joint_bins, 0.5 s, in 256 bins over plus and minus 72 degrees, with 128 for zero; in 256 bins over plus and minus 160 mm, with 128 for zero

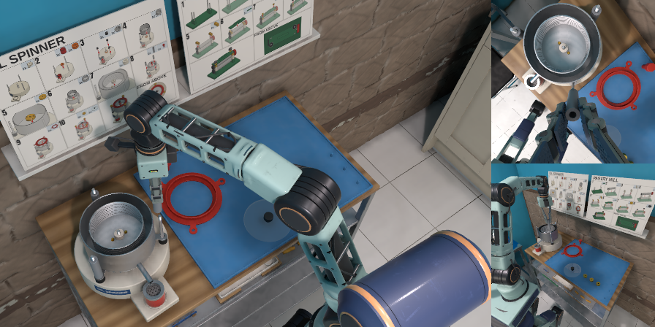R joints -14 21 -9 76 3 83 -43, 538 70 331, 0 0 -100, 74 -67 0, 19. Torso joints 302. Base. Camera -3 526 1445, 32 -48 -82, -78 -62 6

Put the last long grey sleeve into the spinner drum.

128 129 128 131 128 126 128 0 128 128 128 128
